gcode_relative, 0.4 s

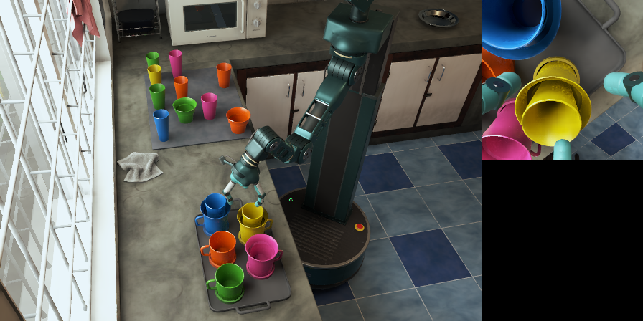R 606 -129 181, 0 0 -100, -80 60 0, 85, tips 0 -51 152, 44 25 152, -44 25 152. Base. Camera 1561 351 1375, -64 -33 -69, -47 88 1

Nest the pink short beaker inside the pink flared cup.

G91 G1 X-58.8 Y-97.2 Z-0.5 A-0.1 B0.4 C-14.3 S85.8
